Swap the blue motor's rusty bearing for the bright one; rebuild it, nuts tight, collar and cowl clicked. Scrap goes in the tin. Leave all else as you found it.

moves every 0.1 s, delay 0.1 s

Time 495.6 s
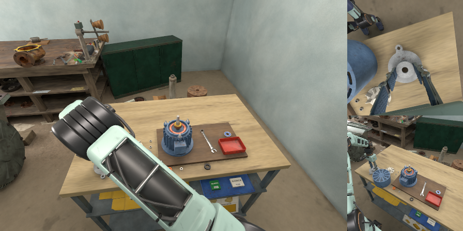C540 R413665364500600500401500490053e461551306 E493540

hold
hold
hold
hold
R500494500
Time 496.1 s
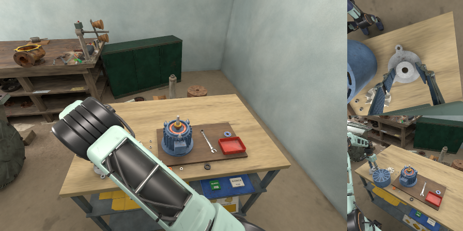C540 R413666364500600500401500490068e461551306 E493540

R500483500
R505470501500500500484
R514461505
R524457509
R532458512
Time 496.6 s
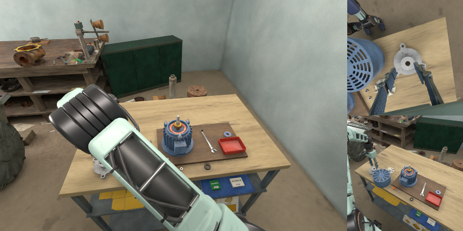C540 R419649366500600500401500489052e466541304 E493540

R538460513
R541463514
R542466515
R542468515
R544468516
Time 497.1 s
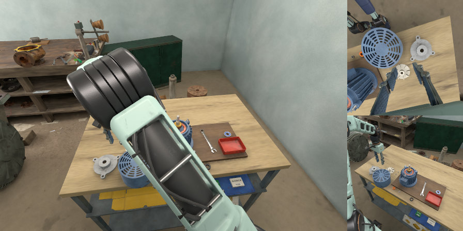C540 R441630374499600501401499489052e481527303 E493540

R545469516e520485500
R545471516
R545473516
R546474517
R547475518
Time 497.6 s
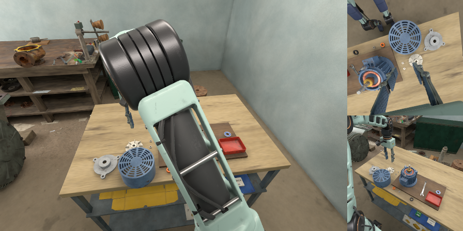C540 R465614383500600501401500489052e493519303 E493540

R547477517
R549479517
R550483518
R549487518499500500500
R545496516
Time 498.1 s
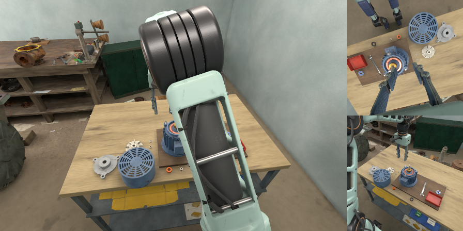C540 R492603393500600500401500489052e503517308 E493540

R535507513
R523515508
R510518503e497504505
R502514501
R499506500
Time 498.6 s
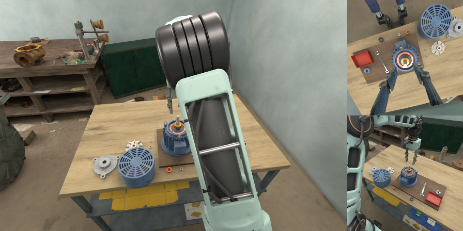C540 R503610397500600500401500489052e505519312 E493540

hold
hold
hold
hold
R500507500
R500515500
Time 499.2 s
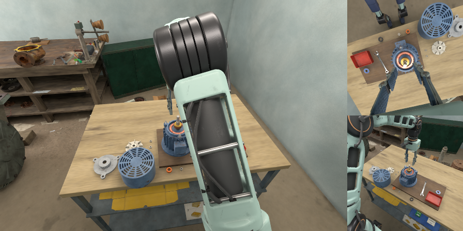C540 R503611397500600500401500489052e505519312 E493540

R500526500
R501534500
R501532500
R500525500
R499516500
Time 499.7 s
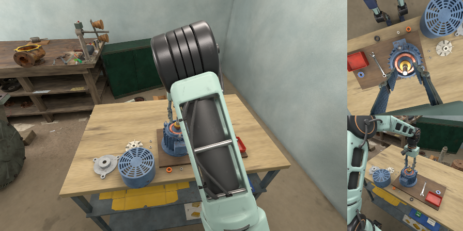C540 R503625397500600499401500489052e504522316 E493540

R500510499
hold
R500501500
hold
R500500500500500500460
R500500500500500500460
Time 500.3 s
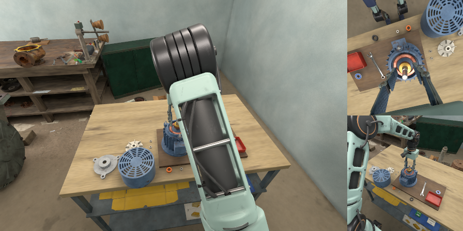C540 R503629397500600500401500489052e503524317 E493540

R500500500500500500460
R500500500500500500460
hold
hold
hold
